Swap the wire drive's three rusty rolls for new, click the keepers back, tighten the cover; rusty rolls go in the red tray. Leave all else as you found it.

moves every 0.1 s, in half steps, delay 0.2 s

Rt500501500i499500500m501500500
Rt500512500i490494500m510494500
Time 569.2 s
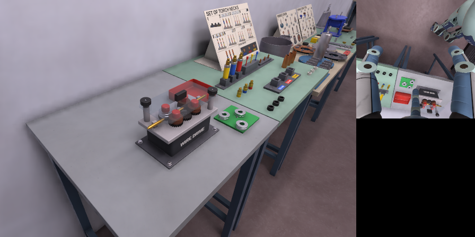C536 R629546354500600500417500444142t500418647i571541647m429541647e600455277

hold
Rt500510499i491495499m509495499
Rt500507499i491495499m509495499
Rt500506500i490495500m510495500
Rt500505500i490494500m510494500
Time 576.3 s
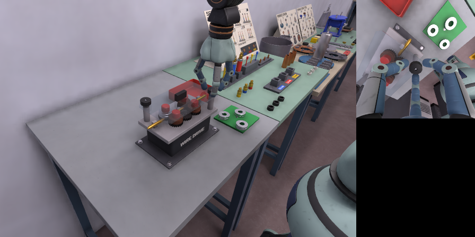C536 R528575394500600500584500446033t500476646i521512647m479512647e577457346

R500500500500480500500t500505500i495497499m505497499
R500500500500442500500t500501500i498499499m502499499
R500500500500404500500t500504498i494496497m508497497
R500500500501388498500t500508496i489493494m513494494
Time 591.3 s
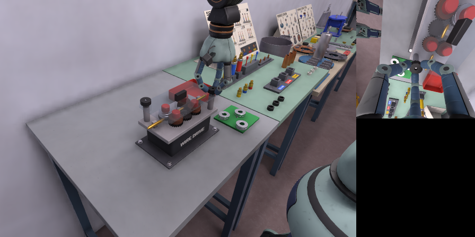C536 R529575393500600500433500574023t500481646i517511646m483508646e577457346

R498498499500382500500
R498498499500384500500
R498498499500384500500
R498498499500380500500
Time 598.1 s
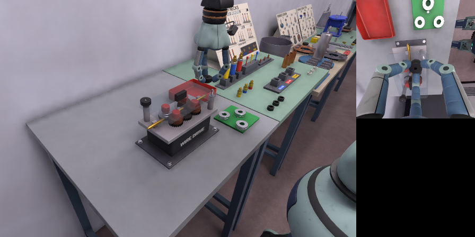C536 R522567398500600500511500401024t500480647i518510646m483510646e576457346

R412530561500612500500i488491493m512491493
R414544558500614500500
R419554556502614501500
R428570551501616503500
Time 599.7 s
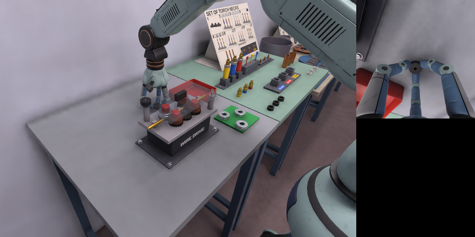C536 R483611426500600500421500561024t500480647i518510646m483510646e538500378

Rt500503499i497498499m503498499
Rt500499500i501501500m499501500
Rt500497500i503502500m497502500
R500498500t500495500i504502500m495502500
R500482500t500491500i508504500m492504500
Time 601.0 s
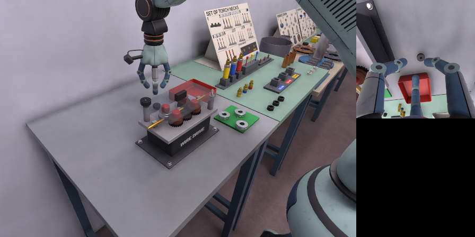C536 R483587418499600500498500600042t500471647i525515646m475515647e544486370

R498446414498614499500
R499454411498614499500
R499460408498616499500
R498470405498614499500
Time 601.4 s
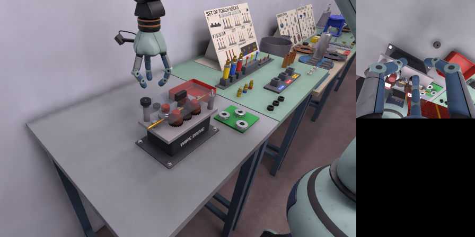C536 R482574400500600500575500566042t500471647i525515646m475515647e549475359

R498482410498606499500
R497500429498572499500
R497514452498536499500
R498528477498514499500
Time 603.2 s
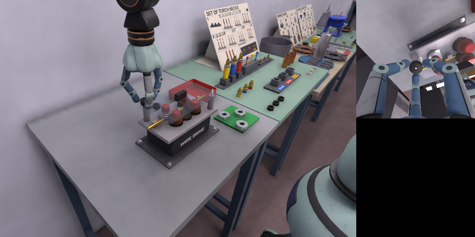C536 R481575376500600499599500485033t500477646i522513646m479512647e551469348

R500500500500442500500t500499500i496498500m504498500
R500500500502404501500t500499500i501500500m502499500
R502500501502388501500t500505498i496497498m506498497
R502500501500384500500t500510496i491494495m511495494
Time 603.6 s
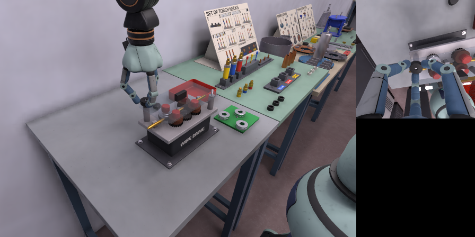C536 R481575376500600500599500517027t500479647i518511647m481510647e551469348

R499500502500384500500t500512495i486491493m515494492
R499498502500384500500
R499498502499382502500i488492494
R499498502499384502500
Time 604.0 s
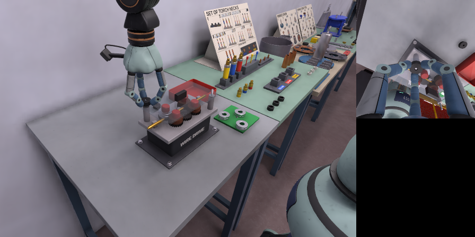C536 R481575376500600500550500587023t500481646i517511646m482508646e551469348

R499498502502384501500
R497498501502382501500m514495494
R497498501500382500500
R497498501500384500500
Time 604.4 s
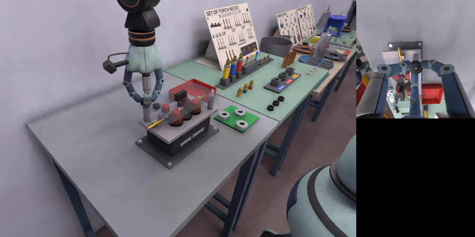C536 R481575376500600500464500593023t500481646i517511646m482508646e551469348

R498498499500386500500
R498498499502384501500
R498498499501382503500
R498498499500384500500
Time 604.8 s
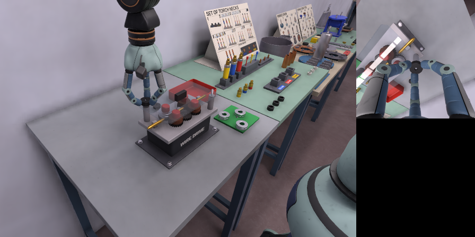C536 R481575376500600500405500530023t500481646i517511646m482508646e551469348

R498498499500384500500
R499498497500382500500
R499498497500382500500m515496494
R499498497500382500500
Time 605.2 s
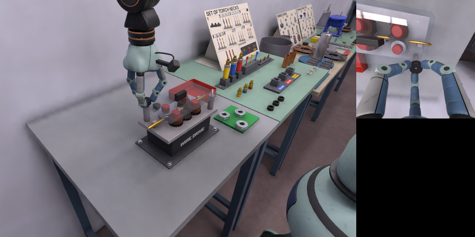C536 R481575376500600500416500446023t500481646i517511646m482507646e551469348

R499498497502384501500
R501498498502386501500
R501498498500382500500
R501498498500380500500
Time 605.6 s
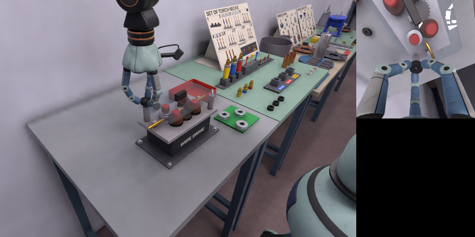C536 R481575376500600500488500401023t500481646i518511646m483508646e551469348

R503498499500382500500
R503498499500392500500
R503498499500434500500
R502498501500476500500
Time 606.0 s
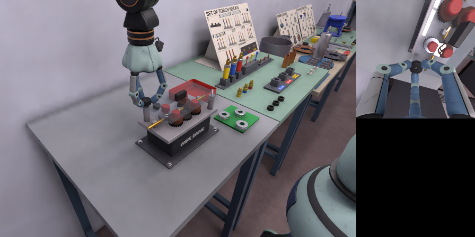C536 R481575376500600500570500429023t500481646i518511646m482508646e551469348

hold
hold
R502498501500506500500t500507497i490494495m511497495
R502498501500518500500t500502499i497498499m504499499
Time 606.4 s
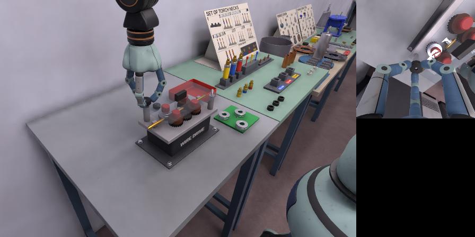C536 R481575376500600500583500444023t500481646i518511646m482508646e551469348

R502498501500558500500t500499500i501501500m499500500
R502498501500598500500t500497500i502502500m497501500
R502498501500616500500t500496500i503503500m496502500
R500500500500618500500i503502500
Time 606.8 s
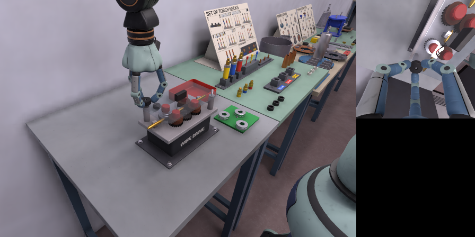C536 R481575376500600500562500422026t500480646i519511646m481509647e551469348

R500500500500618500500t500498500i501500500m497502500
R500500500498616499500t500498500i501500500m498502500
R500500500498618499500m499502500
R500502500498618499500
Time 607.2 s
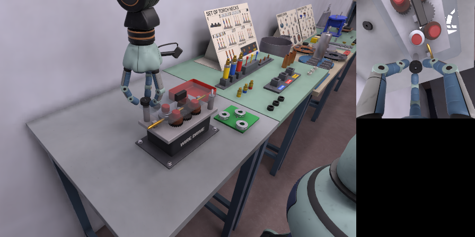C536 R481575376500600500478500402033t500476646i522513646m478511647e552468347

R500500500500618500500
R500500500500616500500t500499500
R500500500498618499500
R500500500498618499500
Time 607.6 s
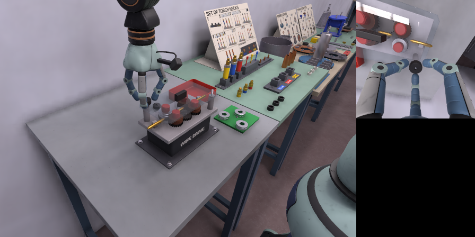C536 R481575376500600500410500456035t500475646i522513646m477512647e552468348

R500500500500616500500
R500500500500616500500
R500500500498618499500
R500500500498618499500
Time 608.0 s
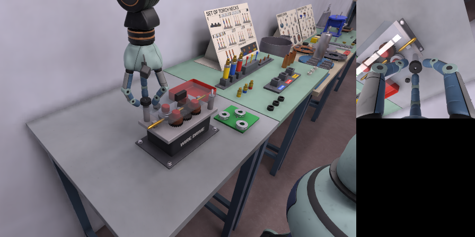C536 R481575376500600500410500543036t500474646i522513646m477512647e552468348

R500500500500618500500
R500500500500616500500
R500500500500616500500
R500500500500618500500
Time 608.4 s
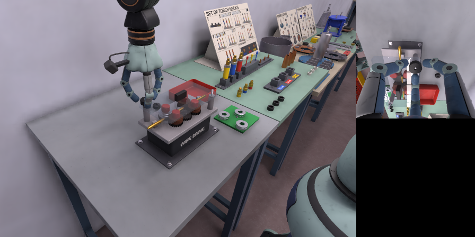C536 R481575376500600500477500597036t500474646i522513646m477512647e551469348

R500500500500616500500
R500500500498616499500
R500500500498616499500
R500500500500618500500
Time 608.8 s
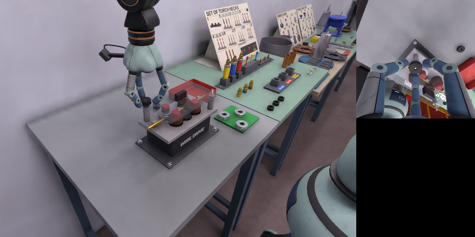C536 R481575376500600500561500579036t500474646i522513646m477512647e551468348

R500500500500616500500
R501500498500610500500
R500500500500566500500
R500498500500524500500
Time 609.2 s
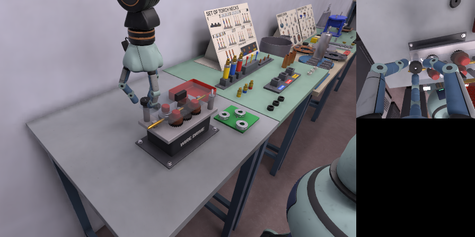C536 R481575376500600500600500502036t500474646i522513646m477512647e552468348

R500500500
hold
hold
hold
Rt500504500i496498500m505498499
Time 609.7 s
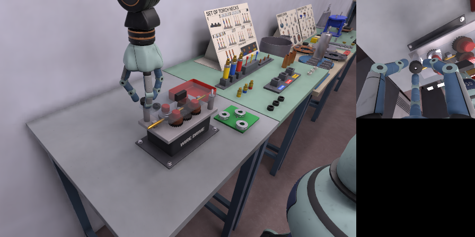C536 R481575376500600500598500482036t500474646i522513646m477512647e552468348

R500500500500498500500m505498499
R500500500500494500500t500504500i496498500m505498500
R500500500500484500500t500504500i496497500m504498500
R500500500500446500500t500504500m501499500
R500500500500404500500t500501500i499499500m502499500
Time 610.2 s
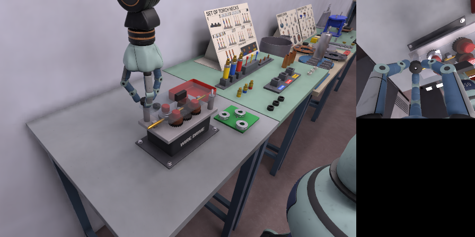C536 R481575376500600500599500486027t500478646i518511646m481511647e552468348

R500500500500384500500t500504498i494496497m508497497
R500500500502384501500t500508496i489492494m513495494
R500500500502382501500t500510495i487491492m515494492
R500500500500384500500t500509496
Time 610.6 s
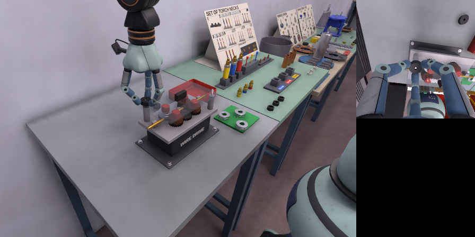C536 R481575376500600499584500554025t500480646i517511647m482509647e551468348

R497498501500384500500
R497498501500384500500m514495494
R498498499500382500500i488491494
R498498499499382502500
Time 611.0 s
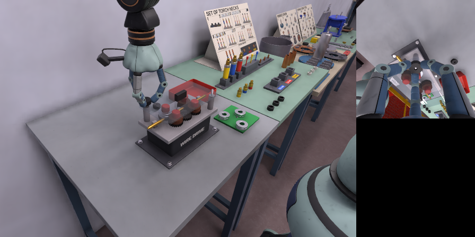C536 R481575376500600500511500599023t500481646i517511646m482509646e551469348

R498498499499380502500
R498498499502382501500
R498498499502382501500
R498498499500384500500
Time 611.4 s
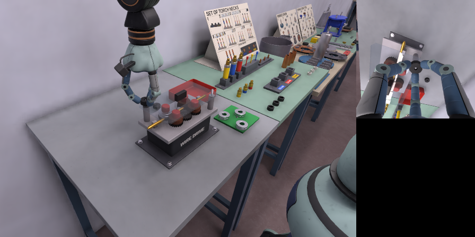C536 R481575376500600499429500570023t500481646i517511646m482509646e551469348

R498498499500382500500
R499498497500382500500i488491493m515496493
R501498498500382500500
R501498498500384500500
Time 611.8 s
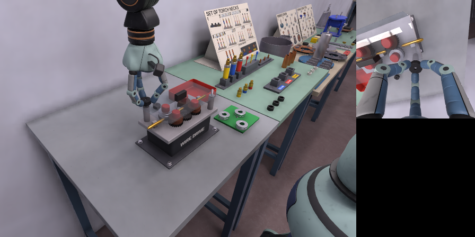C536 R481575376500600500401500488023t500480646i517510646m483509646e551469348

R501498498499384502500
R501498498499380502500
R501498498502384501500
R501498498502384501500
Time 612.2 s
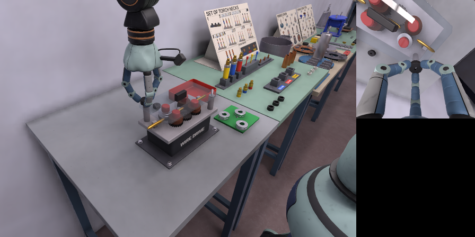C536 R481575376500600499447499415023t500480646i517510646m483509646e551469348

R501498498500384500500
R500498500500382500500
R502498501502380501500
R502498501502392501500
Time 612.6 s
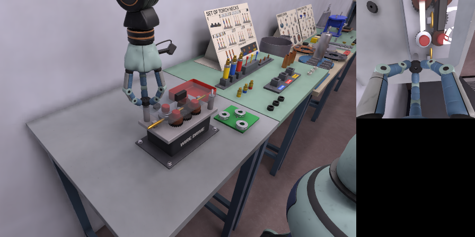C536 R481575376500600499533499406023t500480646i517510646m483509646e551469348

R502498501500434500500
R500498500500478500500
hold
Rt500507497i489493494m512498495
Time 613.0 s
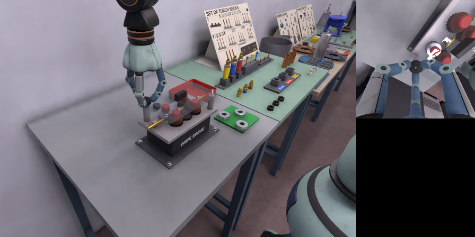C536 R481575376500600500582500443023t500480646i517510646m483509646e551469348

Rt500505498i491494495m510499496
hold
R502498501i490494495
R502496501m510498496
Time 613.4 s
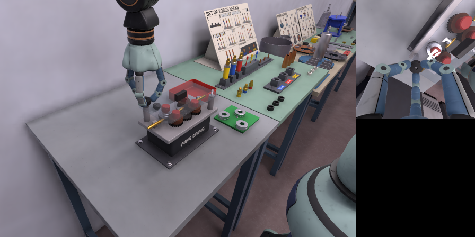C536 R481575376500600500582500443024t500480646i518510646m483510646e551468347

hold
Rt500506497i488493494m511497495
Rt500507497i487493494m513496495
Rt500509497i486492493m514495494
R502498501500502500500t500504498i493496497m507498497
R502498501500506500500t500499500i501500500m500500499
R502498501500534500500t500497500i502501500m498501500
R502498501500578500500t500496500i503502500m497502500
R500498500498608499500
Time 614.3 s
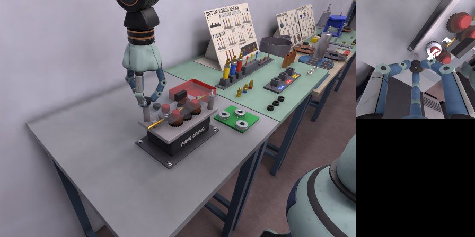C536 R481575376500600500581500442025t500480646i518510646m483510646e552468347

R500500500498616499500m497502500
R500502500500616500500t500499500i502501500
R500500500500620500500t500499500
R499500497500618500500m499500500
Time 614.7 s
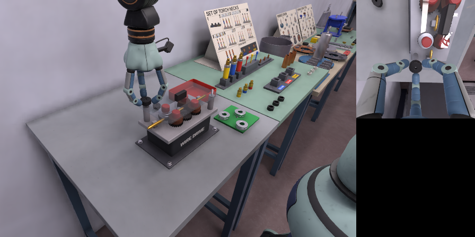C536 R481574376500600500523499403032t500476646i521512646m480512646e552468348

R500500500498616499500m499500500
R500500500498616499500
R500500500500616500500
R500500500500616500500
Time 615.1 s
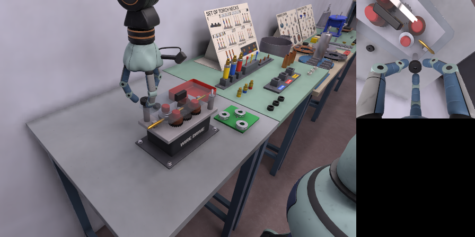C536 R481574376500600500437500422035t500475646i522513646m478513646e552468347

R500500500498618499500
R500500500498620499500
R500500500500620500500
R500500500500616500500
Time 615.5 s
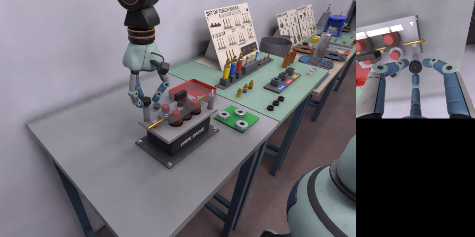C536 R481574376500600500400500499035t500475646i522513646m478513646e552468347

R500500500500614500500
R500500500498618499500
R500500500498618499500
R500500500500620500500
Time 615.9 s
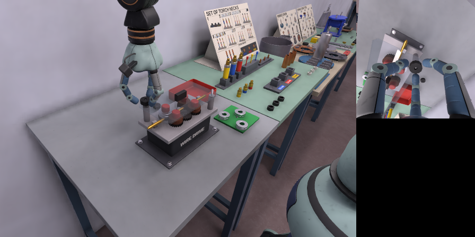C536 R481574376500600500437500578035t500475646i522513646m478513646e552468347

R500500500500616500500
R500500500500618500500
R500500500500616500500
R500500500500616500500
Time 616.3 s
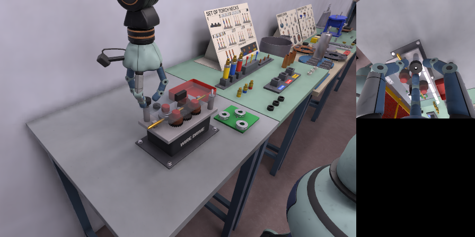C536 R481574376500600500522500598035t500475646i522513646m478513646e552468347

R500500500500616500500
R500500500500616500500
R500500500500616500500
R500500500498590499500
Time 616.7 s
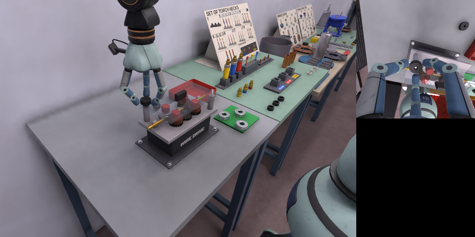C536 R481574376500600500590500544035t500475646i522513646m478513646e552468347

R500500500498544499500
hold
hold
hold
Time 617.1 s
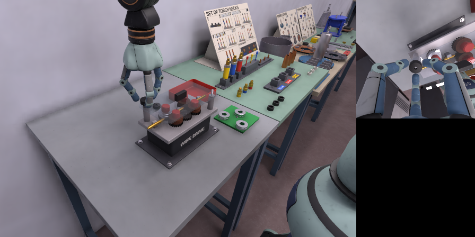C536 R481574376500600499598500482035t500475646i522513646m478513646e552468348

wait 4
R498502499t500504500i496498500m504497500
R498502499500498500500
R500500500502494501500i496498500m504498500
R500500500502484501500t500504500i500499500m504498500
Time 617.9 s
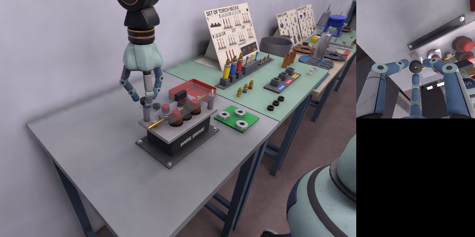C536 R481574376500600499598500482034t500476646i522513646m478513646e551468348

R500500500500446500500i501500500m504498500
R500500500500404500500t500499500m502499500
R502500501500386500500t500503499i494497498m505498498
R502500501500382500500t500507497i488494495m511495495
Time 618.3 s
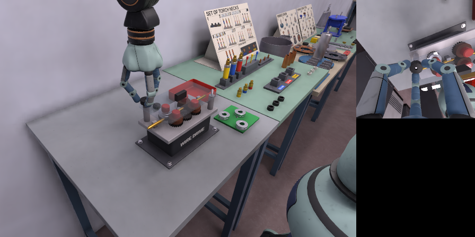C536 R481575376500600500600500502027t500479647i520511647m482510647e552468347

R499500502502382501500t500510496i485491493m515494492
R499500502502380501500
R499498502500382500500
R499498502500384500500m515496493
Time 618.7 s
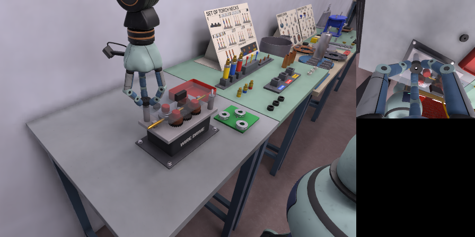C536 R481575376500600500562500579023t500481646i518511646m482507646e551468347

R497498501500384500500
R497498501500382500500
R497498501499382502500
R498498499499382502500
